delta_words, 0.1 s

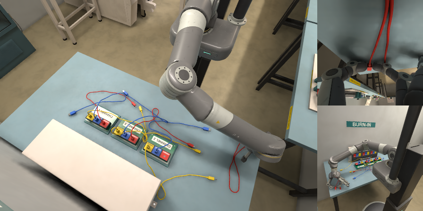R 475 832 263, 30 88 36, -70 -5 71, 12, tips 0 -20 158, 30 126 155, 0 15 160, -30 125 157. Base. Camera 839, 1 87 49, 100 -1 0

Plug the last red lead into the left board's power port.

R down 2 away 1 tipaway 0 close 7t500503500i500498502m500495500r500500500
